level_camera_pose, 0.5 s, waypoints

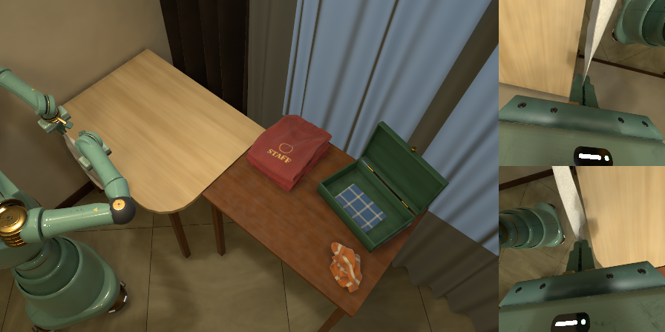R -574 1357 865, -14 97 21, 67 -7 74, 2. L -767 1358 1032, -9 98 16, -67 7 -74, 2. Base. Camera 1615, 1 84 54, 100 -2 0
R357839466486597521567493574002 L308840508491598516433507426002 B500500500

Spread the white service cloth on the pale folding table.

R357853466488598518567494574000 L308853509492599515433506426001
